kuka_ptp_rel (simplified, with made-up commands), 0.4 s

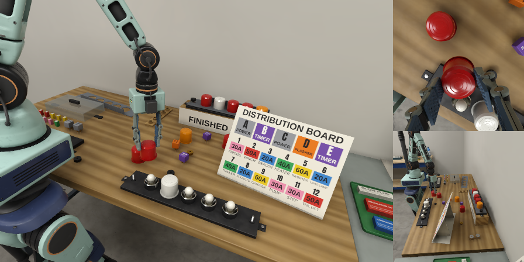R joints 39 16 -8 133 5 32 -99, 267 -245 128, 0 1 -100, 75 -66 -1, 51. Torso joints 435. Base. Camera -302 -611 558, 82 29 -49, 37 -93 8

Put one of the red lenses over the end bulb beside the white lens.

PTP_REL {A1 6.03, A2 -0.95, A3 -1.55, A4 1.63, A5 0.43, A6 -0.63, A7 -7.95}
GRIP(45.9)
